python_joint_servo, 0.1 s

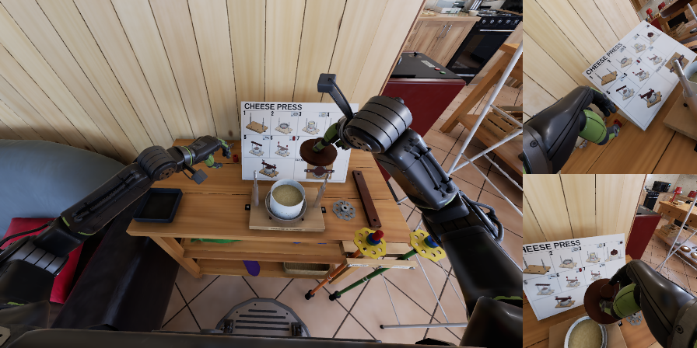R joints 57 32 -40 127 30 -114 100, 494 -143 280, 33 37 -87, 77 -64 1, 15, tips 15 26 124, 15 67 125, 7 45 63, -10 42 56, -22 42 51. L joints 36 48 -41 113 41 -44 22, 544 147 162, 37 -24 -89, -78 45 -45, 23, tips 15 -28 124, 24 -65 125, 6 -66 125, -10 -40 66, -21 -39 60. Torso joints 436. Base. Head 2 49. Camera 101 3 602, 66 2 -75, 3 -100 0
right.servo_j([0.991, 0.565, -0.697, 2.214, 0.523, -1.986, 1.739])
right.gripper.move(0.015)
right.move_thumb(0.015, 0.026, 0.124)
right.move_index(0.015, 0.067, 0.125)
right.move_middle(0.007, 0.045, 0.063)
right.move_ring(-0.010, 0.042, 0.056)
right.move_little(-0.022, 0.042, 0.051)
left.servo_j([0.636, 0.837, -0.717, 1.967, 0.719, -0.766, 0.386])
left.gripper.move(0.023)
left.move_thumb(0.015, -0.028, 0.124)
left.move_index(0.024, -0.065, 0.125)
left.move_middle(0.006, -0.066, 0.125)
left.move_ring(-0.010, -0.040, 0.066)
left.move_little(-0.021, -0.039, 0.060)
torso.move(0.436)
base.move(0.000, 0.000, 0.000)
head.move(0.034, 0.852)

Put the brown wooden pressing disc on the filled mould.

right.servo_j([1.026, 0.579, -0.901, 2.265, 0.514, -1.945, 1.921])
right.gripper.move(0.000)
right.move_thumb(0.017, 0.042, 0.120)
right.move_index(0.017, 0.051, 0.121)
right.move_little(-0.021, 0.042, 0.051)
left.servo_j([0.635, 0.836, -0.718, 1.967, 0.718, -0.765, 0.386])
left.gripper.move(0.022)
head.move(0.031, 0.851)
